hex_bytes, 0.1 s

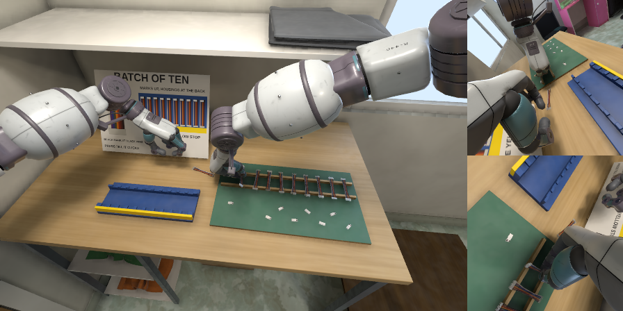R 22 591 490, 60 78 20, -79 54 28, 0, tips 22 51 153, 25 67 155, 9 56 79. L -217 551 542, 7 100 0, -99 7 11, 9, tips 24 -37 133, 26 -79 135, 9 -54 92. Base. Head 0 46. Camera 630, 0 72 70, 100 0 0

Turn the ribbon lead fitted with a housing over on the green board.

800800800800800800FFF800800800800800800800800800800800800800800800ECF800800800800800800800800800800800800800800
